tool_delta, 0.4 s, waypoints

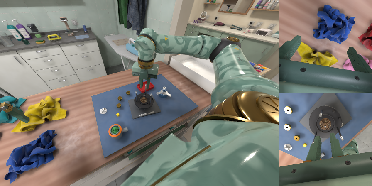R 27 326 366, 0 100 0, 97 0 -23, 22. L -461 309 128, 0 100 0, -77 0 -64, 110. Base. Head -40 46. Camera 515, 0 72 70, 100 0 0

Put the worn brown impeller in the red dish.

R499500590500500500500 L500500500 B500500500
